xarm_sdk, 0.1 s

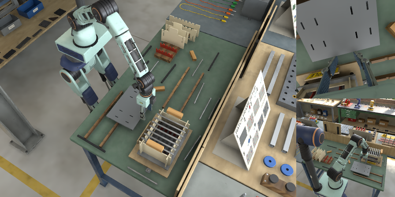R 548 -170 44, 1 -1 -100, 0 100 -1, 62. Base. Camera 928 -806 1231, -29 50 -82, 87 50 0
arm.set_servo_cartesian([547.9, -170.2, 44.2, -179.6, 0.7, 179.8])
arm.set_gripper_position(380)
base.move(0.0, 0.0, 0.0)

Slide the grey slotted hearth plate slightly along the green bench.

arm.set_servo_cartesian([550.8, -170.2, 43.7, -179.8, -0.3, 179.8])
